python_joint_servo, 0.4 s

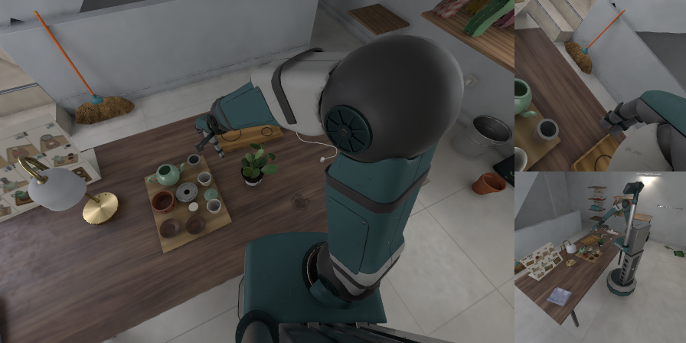R joints -38 13 123 7 0, 440 322 283, 0 0 -100, 78 62 0, 96, tips 15 -12 123, 22 105 124, 4 106 125. Torso joints 663. Base. Head 0 60. Camera 6 173 848, 50 0 -87, 0 -100 0
arm.servo_j([-0.672, 0.221, 2.148, 0.129, 0.001])
arm.gripper.move(0.096)
arm.move_thumb(0.015, -0.012, 0.123)
arm.move_index(0.022, 0.105, 0.124)
arm.move_middle(0.004, 0.106, 0.125)
torso.move(0.663)
base.move(0.000, 0.000, 0.000)
head.move(0.002, 1.047)

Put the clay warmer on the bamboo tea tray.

arm.servo_j([-0.673, 0.221, 2.148, 0.128, 0.002])
base.move(0.029, 0.003, 0.198)
